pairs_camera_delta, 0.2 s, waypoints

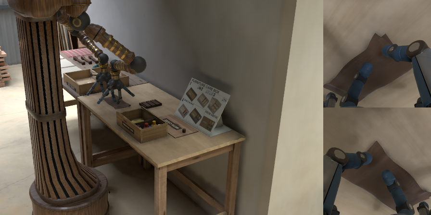R -343 -50 3050, -1 92 38, -54 -33 78, 32, tips 0 -26 179, 146 0 157, 0 26 179, -146 0 158. L -449 -117 3203, 0 92 39, -54 -33 78, 32, tips 0 26 179, 146 0 158, 0 -25 179, -146 0 158. Base. Camera 2045, 1 -92 -39

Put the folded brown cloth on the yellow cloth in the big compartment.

R: position x=+4 y=-22 z=-2 rotation rx=-0.1 ry=+0.0 rz=+0.0 grip=+1 thumb thumb_x=+0 thumb_y=+0 thumb_z=-1 index index_x=+0 index_y=+0 index_z=+0 middle middle_x=+0 middle_y=+0 middle_z=+0 ring ring_x=+0 ring_y=+0 ring_z=+0 | L: position x=-2 y=-23 z=+0 rotation rx=+0.0 ry=+0.0 rz=+0.1 grip=+1 thumb thumb_x=+0 thumb_y=+0 thumb_z=+0 index index_x=+0 index_y=+0 index_z=+0 middle middle_x=+0 middle_y=-1 middle_z=+1 ring ring_x=+0 ring_y=+0 ring_z=+0 | base forward=+0 left=+0 turn_left=+0.0
